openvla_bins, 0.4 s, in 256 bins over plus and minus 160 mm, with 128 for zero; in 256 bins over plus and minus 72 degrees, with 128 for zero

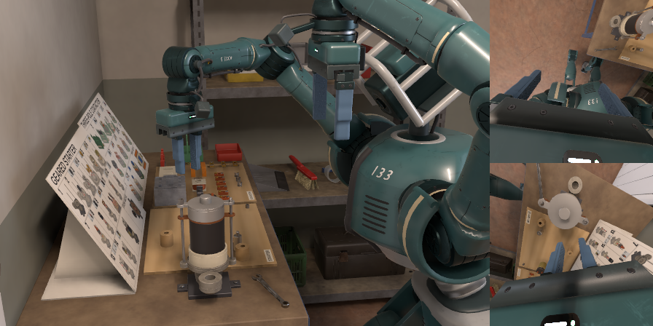R -116 5 1137, 2 95 32, -74 23 -64, 28. L 129 -64 848, 1 95 32, -14 -32 94, 110. Base. Camera 625, -1 -95 -32

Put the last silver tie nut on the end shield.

150 128 197 127 110 123 65 128 128 128 128 128 128 255 128 128 128
